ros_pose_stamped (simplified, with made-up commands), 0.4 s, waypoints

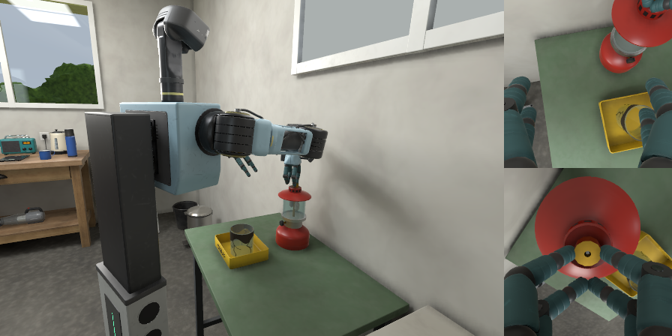R 569 -80 287, -1 0 -100, -94 -33 1, 21, tips 18 -19 130, 19 18 131, -19 7 127, -19 -7 127. L 491 108 330, 45 -31 -84, -56 -83 0, 112, tips 18 66 131, 19 -66 131, -19 -67 131, -19 66 131. Base. Camera -348 -670 600, 72 65 -23, 67 -74 2
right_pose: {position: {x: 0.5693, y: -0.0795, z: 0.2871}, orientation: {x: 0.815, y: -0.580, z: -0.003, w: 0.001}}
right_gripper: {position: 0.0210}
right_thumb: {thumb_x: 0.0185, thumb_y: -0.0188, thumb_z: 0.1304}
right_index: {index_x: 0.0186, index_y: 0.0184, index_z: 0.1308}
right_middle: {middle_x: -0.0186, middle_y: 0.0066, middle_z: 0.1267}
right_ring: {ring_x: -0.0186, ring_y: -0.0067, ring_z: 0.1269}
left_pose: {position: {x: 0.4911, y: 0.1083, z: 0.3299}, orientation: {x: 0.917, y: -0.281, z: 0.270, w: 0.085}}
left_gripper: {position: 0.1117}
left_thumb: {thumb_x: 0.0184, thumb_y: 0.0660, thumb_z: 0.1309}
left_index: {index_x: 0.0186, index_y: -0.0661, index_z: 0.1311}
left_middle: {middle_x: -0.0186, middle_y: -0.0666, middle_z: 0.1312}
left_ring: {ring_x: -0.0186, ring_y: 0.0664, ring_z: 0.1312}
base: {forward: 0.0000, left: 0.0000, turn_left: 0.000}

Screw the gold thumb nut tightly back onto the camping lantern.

right_pose: {position: {x: 0.5883, y: -0.0840, z: 0.2872}, orientation: {x: 0.376, y: -0.926, z: -0.001, w: -0.001}}
right_gripper: {position: 0.0065}
right_thumb: {thumb_x: 0.0188, thumb_y: -0.0096, thumb_z: 0.1276}
right_index: {index_x: 0.0186, index_y: 0.0043, index_z: 0.1257}
right_middle: {middle_x: -0.0186, middle_y: 0.0040, middle_z: 0.1254}
right_ring: {ring_x: -0.0186, ring_y: -0.0033, ring_z: 0.1254}
left_pose: {position: {x: 0.4907, y: 0.1089, z: 0.3297}, orientation: {x: 0.917, y: -0.281, z: 0.271, w: 0.085}}
left_thumb: {thumb_x: 0.0185, thumb_y: 0.0657, thumb_z: 0.1309}
left_index: {index_x: 0.0186, index_y: -0.0657, index_z: 0.1311}
left_middle: {middle_x: -0.0186, middle_y: -0.0665, middle_z: 0.1312}
left_ring: {ring_x: -0.0186, ring_y: 0.0664, ring_z: 0.1313}
base: {forward: -0.0001, left: 0.0003, turn_left: 0.000}
